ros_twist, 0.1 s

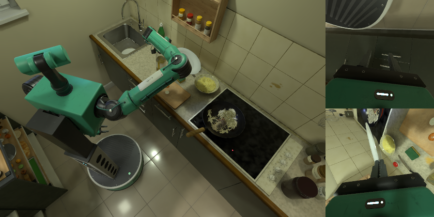R 608 -417 1279, 12 -76 -64, -9 63 -77, 3. L 230 153 449, 52 -61 -59, 75 66 -2, 51. Base. Camera -287 -622 2084, 49 15 -86, 30 -95 0

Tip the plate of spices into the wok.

right_twist: {linear: {x: 0.111, y: 0.256, z: 0.026}, angular: {x: -0.18, y: -0.08, z: 0.58}}
right_gripper: {position: 0.000}
left_twist: {linear: {x: 0.000, y: 0.000, z: 0.000}, angular: {x: 0.00, y: 0.00, z: 0.00}}
left_gripper: {position: 0.051}
cmd_vel: {linear: {x: 0.000, y: 0.000}, angular: {z: 0.00}}
